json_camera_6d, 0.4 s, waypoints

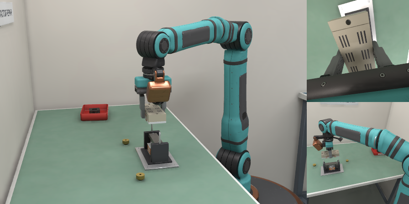R -1 38 1189, 0 97 26, 98 -5 21, 56. Camera 1359, 0 -97 -26
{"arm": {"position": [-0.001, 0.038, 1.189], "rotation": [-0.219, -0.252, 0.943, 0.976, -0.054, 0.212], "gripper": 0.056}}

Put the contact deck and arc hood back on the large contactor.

{"arm": {"position": [0.007, 0.058, 1.197], "rotation": [-0.219, -0.251, 0.943, 0.976, -0.060, 0.210], "gripper": 0.045}}
